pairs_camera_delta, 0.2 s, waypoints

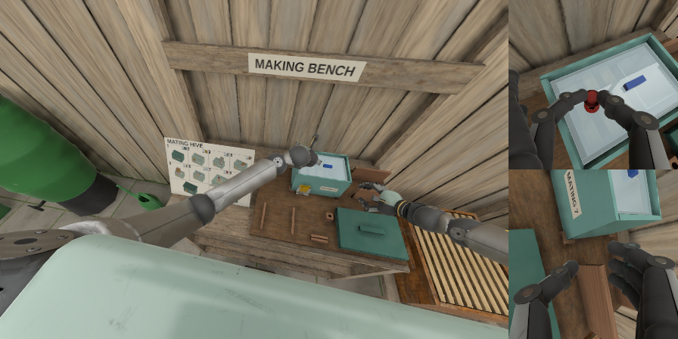R 475 105 732, -24 -18 95, 26 -96 -12, 36, tips 0 -27 145, 23 26 147, 0 26 147, -23 26 147. L 261 -56 774, 49 -6 87, 75 53 -39, 9, tips 0 13 145, 23 -90 139, 0 -14 147, -23 -91 138. Base. Head 12 54. Camera 805, 0 -58 -81

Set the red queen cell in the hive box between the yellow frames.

R: grip=+1 thumb thumb_x=+0 thumb_y=+0 thumb_z=+0 index index_x=+0 index_y=+0 index_z=+0 middle middle_x=+0 middle_y=+0 middle_z=+0 ring ring_x=+0 ring_y=+0 ring_z=+0 | L: position x=+0 y=+8 z=+7 grip=-9 thumb thumb_x=+0 thumb_y=-5 thumb_z=-2 index index_x=+0 index_y=+0 index_z=+0 middle middle_x=+0 middle_y=+8 middle_z=-3 ring ring_x=+0 ring_y=+1 ring_z=+0 | base forward=+0 left=+0 turn_left=+0.0
